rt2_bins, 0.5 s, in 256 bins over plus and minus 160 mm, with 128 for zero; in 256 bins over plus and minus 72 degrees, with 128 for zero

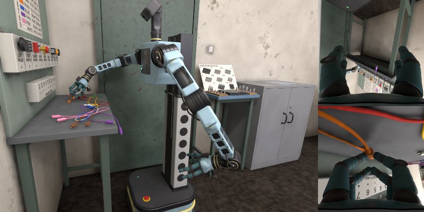R 544 -266 870, 54 51 -67, -69 73 0, 8, tips 18 -13 129, 19 12 130, -19 5 127, -19 -5 127. L 2 365 605, 64 -67 -39, 68 72 -12, 112, tips 19 66 131, 19 -66 131, -19 -66 131, -19 66 131. Base. Camera 420 1070 1101, -34 -91 -24, -94 34 2

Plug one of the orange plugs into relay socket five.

0 117 129 111 128 128 125 255 128 123 132 128 135 134 128 135 133 128 121 133 128 128 128 128 128 128 0 128 128 128 128 128 128 128 128 128 128 128 128 128 128 128
